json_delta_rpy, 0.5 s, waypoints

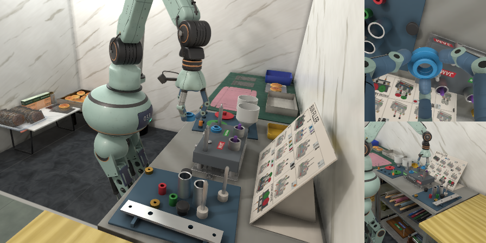R 386 -273 232, 0 -1 -100, 18 98 -1, 41, tips 0 -29 146, 24 14 146, -26 14 146. Base. Camera 604 -993 543, -29 87 -41, 94 34 5

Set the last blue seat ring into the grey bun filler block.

{"arm": {"position": {"x": 41.6, "y": 80.2, "z": -16.3}, "rotation": {"roll": 0.7, "pitch": 0.1, "yaw": -15.6}, "grip": 0.19, "thumb": {"thumb_x": 0.0, "thumb_y": 8.6, "thumb_z": -2.6}, "index": {"index_x": -11.7, "index_y": -6.6, "index_z": -4.3}, "middle": {"middle_x": 12.0, "middle_y": -6.5, "middle_z": -4.3}}, "base": {"forward": -0.2, "left": -0.1, "turn_left": 0.0}}
